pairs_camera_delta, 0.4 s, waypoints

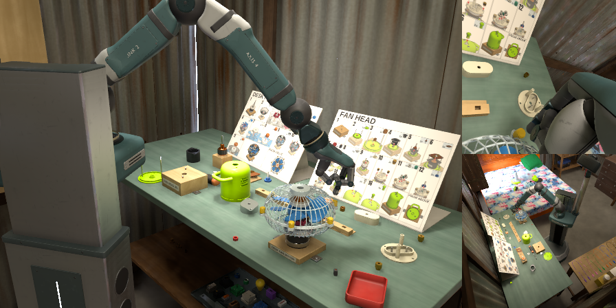R 271 95 1079, 0 94 33, 100 2 -7, 0, tips 21 44 80, 17 48 125, 6 44 75. Base. Camera 615, 0 -94 -33

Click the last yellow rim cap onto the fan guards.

position x=+0 y=+15 z=+5 thumb thumb_x=+0 thumb_y=+0 thumb_z=+0 index index_x=+0 index_y=+0 index_z=+0 middle middle_x=+0 middle_y=+0 middle_z=+0 | base forward=+0 left=+0 turn_left=+0.0
